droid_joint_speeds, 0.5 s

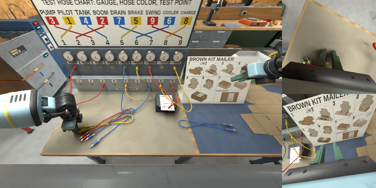R joints 126 81 -100 113 -103 68 -145, 504 -438 263, 57 0 -82, 0 -100 0, 27. L joints 103 61 -113 115 -109 82 -19, 383 362 19, -6 26 -96, 98 21 0, 17. Torso joints 478. Base. Head 0 47. Camera 142 1 549, 68 0 -73, 0 -100 0

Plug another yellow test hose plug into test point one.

[0.00, 0.00, 0.00, 0.00, 0.00, 0.00, 0.00, 0.76, -0.03, -0.07, 0.02, -0.02, 0.01, 0.00, 0.06, 1.00, 0.000, 0.000, 0.000, 0.000, 0.00, 0.00]
